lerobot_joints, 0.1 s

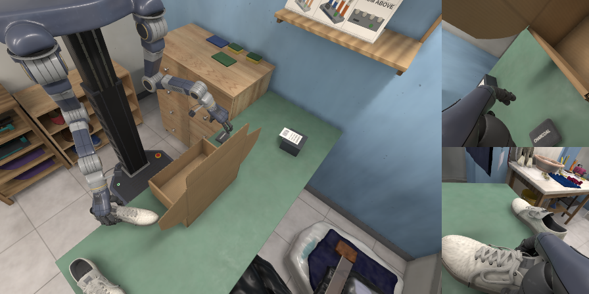R joints 9 -12 9 101 -4 -48 40, 423 -316 850, 25 23 -94, 66 -75 -1, 41, tips 15 16 124, 21 72 125, 4 72 125, -12 74 121, -27 84 109. L joints 5 -7 4 109 -13 -65 -4, 419 306 902, -4 27 -96, -99 -14 0, 96, tips 15 12 123, 23 -106 124, 6 -106 125, -10 -40 66, -21 -39 60. Torso joints 698. Base. Camera 893 -340 1769, -35 50 -79, 75 66 8
{"right_j1.pos": 9.2, "right_j2.pos": -12.4, "right_j3.pos": 9.1, "right_j4.pos": 100.5, "right_j5.pos": -3.7, "right_j6.pos": -47.5, "right_j7.pos": 39.8, "right_grip.pos": 43, "right_thumb_x.pos": 14.9, "right_thumb_y.pos": 15.8, "right_thumb_z.pos": 124.2, "right_index_x.pos": 21.5, "right_index_y.pos": 72.2, "right_index_z.pos": 125.1, "right_middle_x.pos": 3.7, "right_middle_y.pos": 72.1, "right_middle_z.pos": 124.9, "right_ring_x.pos": -12.3, "right_ring_y.pos": 74.1, "right_ring_z.pos": 121.2, "right_little_x.pos": -27.3, "right_little_y.pos": 84.4, "right_little_z.pos": 109.4, "left_j1.pos": 4.9, "left_j2.pos": -6.5, "left_j3.pos": 4.1, "left_j4.pos": 108.7, "left_j5.pos": -13.1, "left_j6.pos": -64.8, "left_j7.pos": -4.4, "left_grip.pos": 100, "left_thumb_x.pos": 15.1, "left_thumb_y.pos": 12.3, "left_thumb_z.pos": 123.0, "left_index_x.pos": 23.3, "left_index_y.pos": -105.5, "left_index_z.pos": 124.3, "left_middle_x.pos": 6.0, "left_middle_y.pos": -106.1, "left_middle_z.pos": 125.3, "left_ring_x.pos": -9.7, "left_ring_y.pos": -40.2, "left_ring_z.pos": 66.1, "left_little_x.pos": -21.0, "left_little_y.pos": -38.9, "left_little_z.pos": 59.7, "t1.pos": 698.2, "forward.pos": 0.0, "left.pos": 0.0, "turn_left.pos": 0.0}

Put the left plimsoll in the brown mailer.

{"right_j1.pos": 9.0, "right_j2.pos": -10.1, "right_j3.pos": 10.7, "right_j4.pos": 106.9, "right_j5.pos": 0.7, "right_j6.pos": -55.1, "right_j7.pos": 34.0, "right_grip.pos": 26, "right_thumb_x.pos": 16.6, "right_thumb_y.pos": 44.1, "right_thumb_z.pos": 117.2, "right_index_x.pos": 20.7, "right_index_y.pos": 55.8, "right_index_z.pos": 120.8, "right_middle_x.pos": 4.2, "right_middle_y.pos": 62.9, "right_middle_z.pos": 122.6, "right_ring_x.pos": -12.3, "right_ring_y.pos": 70.2, "right_ring_z.pos": 121.2, "right_little_x.pos": -27.4, "right_little_y.pos": 83.8, "right_little_z.pos": 109.4, "left_j1.pos": 4.9, "left_j2.pos": -6.5, "left_j3.pos": 4.1, "left_j4.pos": 108.6, "left_j5.pos": -13.0, "left_j6.pos": -64.7, "left_j7.pos": -4.4, "left_grip.pos": 100, "left_thumb_x.pos": 15.0, "left_thumb_y.pos": 11.9, "left_thumb_z.pos": 123.1, "left_index_x.pos": 22.6, "left_index_y.pos": -105.6, "left_index_z.pos": 124.3, "left_middle_x.pos": 5.5, "left_middle_y.pos": -106.2, "left_middle_z.pos": 125.3, "left_ring_x.pos": -9.8, "left_ring_y.pos": -40.5, "left_ring_z.pos": 66.1, "left_little_x.pos": -20.8, "left_little_y.pos": -38.9, "left_little_z.pos": 59.5, "t1.pos": 698.3, "forward.pos": 0.0, "left.pos": 0.1, "turn_left.pos": 0.0}
